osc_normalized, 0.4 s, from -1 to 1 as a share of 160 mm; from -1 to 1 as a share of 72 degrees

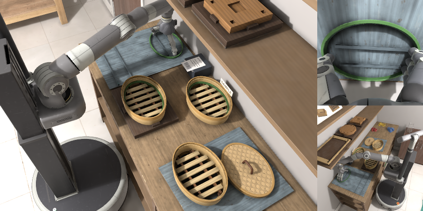R 738 339 842, 1 0 -100, -7 100 0, 152, tips 0 -110 163, 30 108 166, 0 111 165, -30 108 166. Base. Camera 148 -1014 2134, 23 57 -79, 93 -37 0

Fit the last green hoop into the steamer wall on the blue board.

[0.000, -0.001, 0.047, 0.000, 0.000, -0.003, -1.00, 0.000, -0.014, -0.008, 0.000, 0.013, -0.011, 0.000, 0.000, 0.000, 0.000, 0.014, -0.009, 0.000, 0.000, 0.000]
